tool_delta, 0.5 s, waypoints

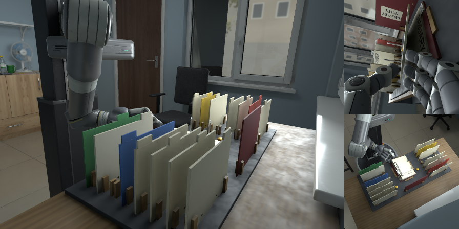R -54 270 779, 99 14 2, -13 97 -20, 8, tips 0 -17 176, 30 15 178, 0 14 177, -30 15 178. Base. Camera 342, 1 27 96, 100 -4 0

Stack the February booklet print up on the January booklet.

R519486463502498495501t500500500i500500500m500501501r500500500
